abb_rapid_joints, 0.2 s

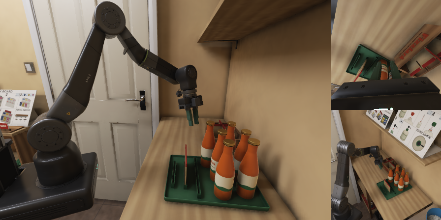R joints -10 39 78 -17 62 94, 617 -19 152, 7 -25 -97, 97 25 1, 24. Torso joints 463. Base. Camera 281 -590 414, 31 90 -29, 94 -33 -1
MoveAbsJ [-10.4,38.7,78.3,-17.1,62.3,93.7], vmax, fine, tool0;
g_MoveTo 24.1;
Set_torso [462.5];
Set_base [0.0,0.0,0.0];

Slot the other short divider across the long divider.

MoveAbsJ [-8.6,36.6,82.0,-17.1,63.2,101.4], vmax, fine, tool0;
